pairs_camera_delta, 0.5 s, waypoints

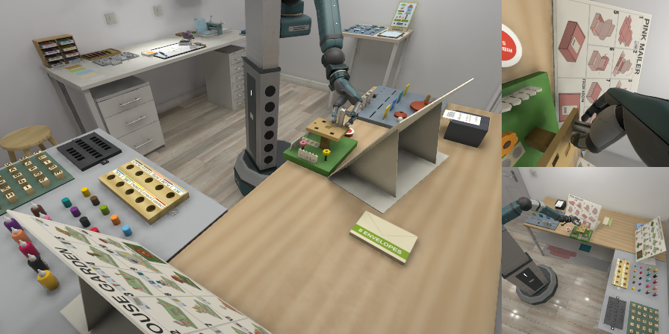R 301 -153 883, -42 91 -5, 80 34 -49, 16, tips 15 25 124, 15 69 125, 7 43 73. Base. Camera 1357, -2 -79 -62

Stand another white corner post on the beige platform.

position x=+0 y=-44 z=-31 rotation rx=+0.2 ry=+0.1 rz=-0.2 grip=-1 thumb thumb_x=+0 thumb_y=-1 thumb_z=+0 index index_x=+0 index_y=+0 index_z=+0 middle middle_x=+0 middle_y=+0 middle_z=+0 | base forward=+0 left=+0 turn_left=+0.0
